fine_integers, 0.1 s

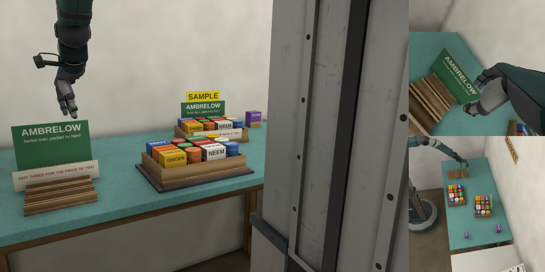R 193 -717 181, -8 -2 -100, 27 -96 0, 51, tips 15 14 124, 21 80 125, 4 80 125. Base. Camera 162 190 322, -37 -89 -25, -92 38 0
19331,-71677,18087,31002,4264,-1211,5099,1523,1384,12446,2123,7997,12539,398,7969,12539,0,0,0

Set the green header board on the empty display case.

19327,-71704,18059,31007,4267,-1220,5102,1538,1353,12449,2145,8023,12538,402,7977,12536,5789,-137,-536
